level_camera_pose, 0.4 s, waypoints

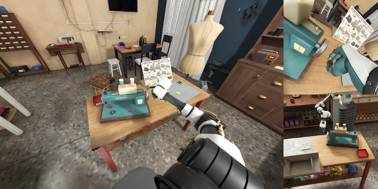R 114 525 598, 0 100 0, -17 0 99, 15, tips 14 33 123, 21 62 125, 4 64 126, -12 58 122, -28 60 109. Base. Head -39 38. Camera 682, 1 64 77, 100 -2 0
R529631400500600500483500599015t500500500i500500500m500500500r500500500l500500500 B500500500 E500500

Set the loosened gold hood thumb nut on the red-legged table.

R529655392500600500482500598000t500511497i499494498m500492497 E502500
